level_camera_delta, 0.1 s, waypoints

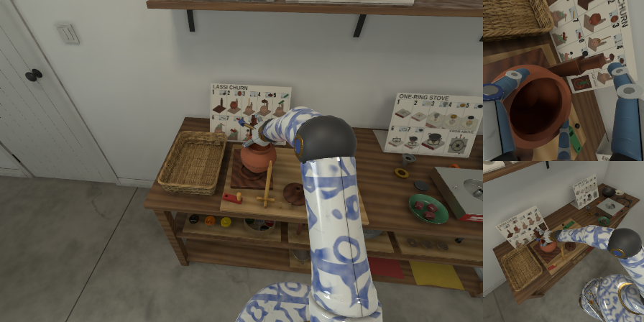R 70 596 735, -11 67 74, 82 -36 45, 127, tips 0 -65 146, 71 41 147, -57 35 147. Base. Camera 825, 0 71 70, 100 0 0

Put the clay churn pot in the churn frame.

R475505504499498500485t500520501i500500500m513488501 B500500499
